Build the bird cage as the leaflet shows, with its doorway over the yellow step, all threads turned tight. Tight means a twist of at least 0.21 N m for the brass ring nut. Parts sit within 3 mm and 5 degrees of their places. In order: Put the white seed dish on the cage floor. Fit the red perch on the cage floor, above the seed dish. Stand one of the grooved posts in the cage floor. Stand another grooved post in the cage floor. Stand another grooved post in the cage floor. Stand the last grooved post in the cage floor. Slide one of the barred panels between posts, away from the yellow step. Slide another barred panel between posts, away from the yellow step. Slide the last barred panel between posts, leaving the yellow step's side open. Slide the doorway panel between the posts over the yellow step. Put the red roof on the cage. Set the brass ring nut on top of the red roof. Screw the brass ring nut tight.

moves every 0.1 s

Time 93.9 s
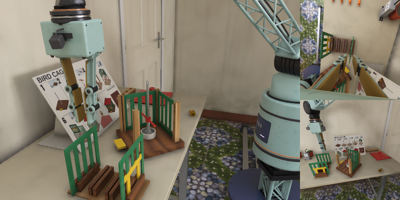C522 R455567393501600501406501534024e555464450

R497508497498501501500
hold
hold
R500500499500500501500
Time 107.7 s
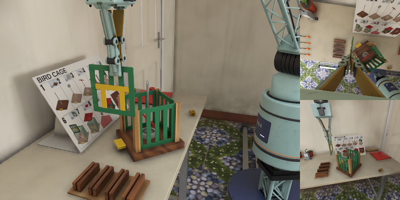C522 R477538409500600499541500591002e578433466

R506488531501533500500
R508491532501533500500
R510494530501531499500
R509496528501527499500
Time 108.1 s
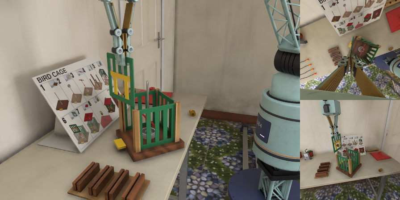C522 R480534423500600499580501560002e584426475

R506502519501520499500
R504507512501512500500
R502507506501506500500
R500503502
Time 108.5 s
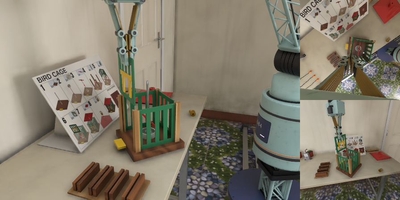C522 R482536429500600499591500542002e586424478

hold
hold
hold
hold
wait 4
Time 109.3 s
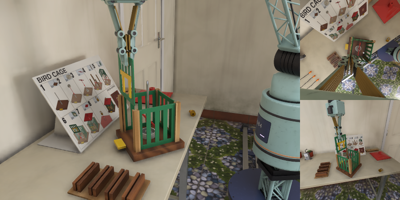C522 R482537429500600500591500542002e586424478

R501503500
R501506500
R501507500
R500508501
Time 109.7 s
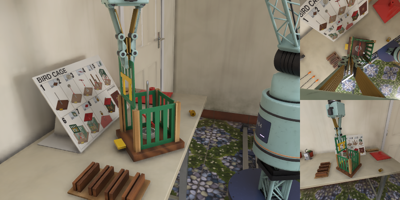C522 R482539429500600500591500542002e586424478

R500509501
R500510500
R500516499
R500524500
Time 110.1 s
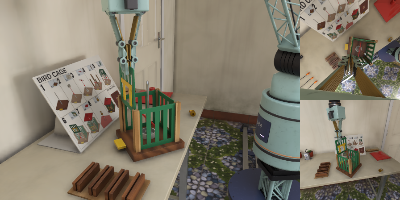C522 R482545429500600500591500542002e585425477

R500533500
R500537500
R500541499
R500541500
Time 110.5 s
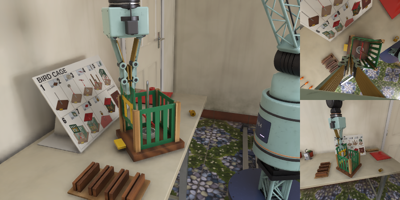C522 R482562429500600500591500542002e580429475

R500537500501500501500
R500532500
R501522499
R501515500
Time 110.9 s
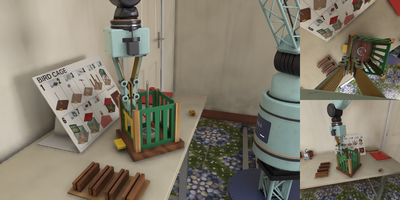C522 R482575429500600501591500542002e576433473

R500510501
R499507501
R500503500
hold
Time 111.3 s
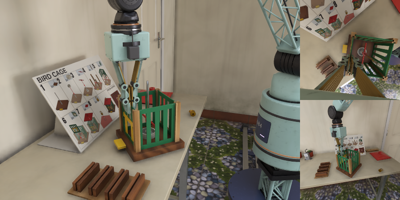C522 R482577429500600501591500542002e575433472

hold
R500501500500500500540
R500501500500500499540
R500501500500500500540
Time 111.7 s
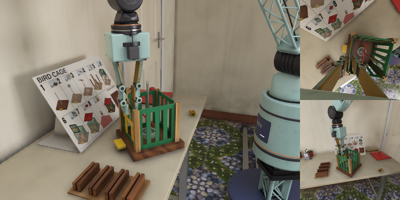C522 R482577429500600501591500542026e575434472

R500500500500500500533
R500499500
hold
hold
